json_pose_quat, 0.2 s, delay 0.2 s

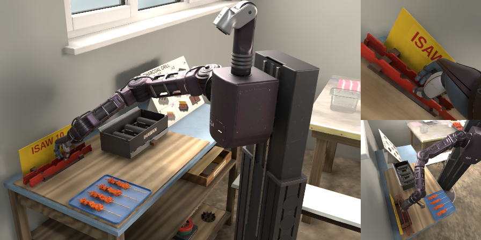R 595 -415 61, 9 -10 -99, 65 -75 14, 13, tips 12 27 104, 20 52 105, 6 52 105, -8 34 55, -18 33 50. Base. Camera 614 998 844, -31 -85 -41, -94 34 2
{"arm": {"position": [0.595, -0.415, 0.061], "rotation": [0.063, 0.934, 0.350, 0.025], "gripper": 0.013, "thumb": [0.012, 0.027, 0.104], "index": [0.020, 0.052, 0.105], "middle": [0.006, 0.052, 0.105], "ring": [-0.008, 0.034, 0.055], "little": [-0.018, 0.033, 0.050]}, "base": [0.000, 0.000, 0.000]}

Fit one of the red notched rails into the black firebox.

{"arm": {"position": [0.597, -0.417, 0.042], "rotation": [0.064, 0.934, 0.350, 0.026], "gripper": 0.000, "thumb": [0.013, 0.033, 0.104], "index": [0.020, 0.045, 0.105], "middle": [0.006, 0.044, 0.105]}}
